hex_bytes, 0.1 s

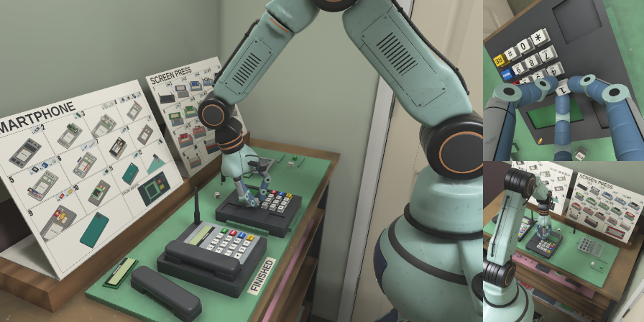R 43 467 801, 37 93 2, -91 37 -16, 13, tips 0 -16 147, 12 7 146, -12 6 146. Base. Camera 526, 1 41 91, 100 -2 0

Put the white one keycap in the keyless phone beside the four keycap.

800800800800800800EA98007E480980D8078017E680D806800800800
